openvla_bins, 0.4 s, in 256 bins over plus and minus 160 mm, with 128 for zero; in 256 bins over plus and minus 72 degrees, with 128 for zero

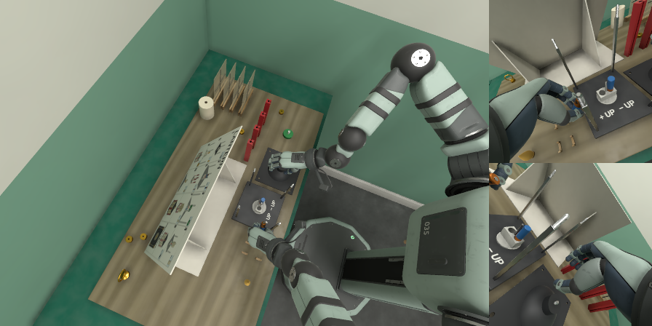R 117 24 827, -32 33 89, -93 -28 -23, 40, tips 13 13 104, 18 65 105, 3 66 105, -10 66 102. L 54 205 763, 14 0 99, 96 23 -13, 8, tips 12 -27 105, 21 -47 106, 5 -49 105, -9 -36 47. Base. Camera 880, 8 -38 -92

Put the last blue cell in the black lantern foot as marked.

128 128 128 128 128 128 126 128 128 128 128 128 128 128 128 128 128 128 128 127 92 119 167 144 116 0 128 128 128 128 128 128 128 128 128 128 128 128 128 128 128
